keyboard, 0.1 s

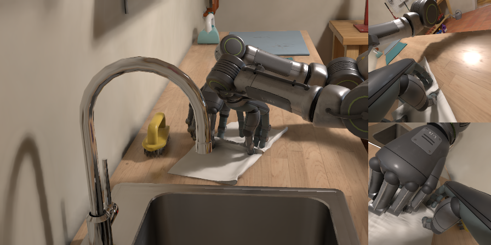R 62 510 1224, -2 100 -1, -54 -2 -84, 37, tips 18 31 147, 25 85 148, 5 87 148, -14 82 145, -33 84 130. L 160 509 1165, 0 100 1, -54 1 -84, 34, tips 18 -33 147, 25 -84 148, 5 -86 149, -15 -82 145, -33 -84 130. Camera 527, -2 35 94, 100 4 0

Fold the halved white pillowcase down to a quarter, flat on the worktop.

R> z5 thumb 0 -2 0 index 0 3 1 ring 0 3 0 little 0 3 0 L> z6 thumb 0 2 0 index 0 -2 -1 middle 0 -1 0 ring 0 -3 0 little 0 -3 0
